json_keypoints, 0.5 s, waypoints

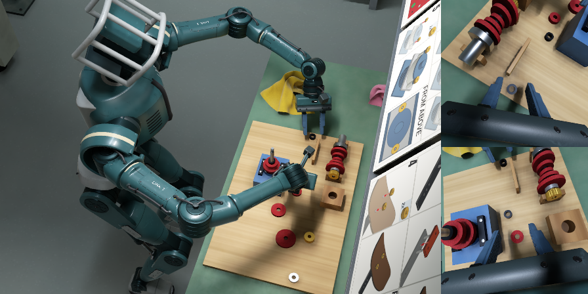R 569 -95 943, 7 53 -84, 99 -14 -1, 53. L 600 122 912, 10 -54 -84, -98 -20 1, 43. Base. Camera 558 -1147 2521, -13 58 -80, 99 16 -4
{"right": {"points": [560.7, -159.4, 1043.9, 533.0, -90.0, 943.1, 605.2, -100.5, 942.5]}, "left": {"points": [587.9, 186.5, 1012.6, 569.2, 115.9, 912.2, 631.3, 128.5, 911.8]}, "base": [0.0, 0.0, 0.000]}

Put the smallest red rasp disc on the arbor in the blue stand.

{"right": {"points": [557.7, -158.9, 991.3, 535.0, -90.3, 890.5, 597.3, -99.4, 890.0]}, "left": {"points": [587.9, 186.5, 1012.7, 569.1, 115.9, 912.4, 631.3, 128.5, 912.0]}}
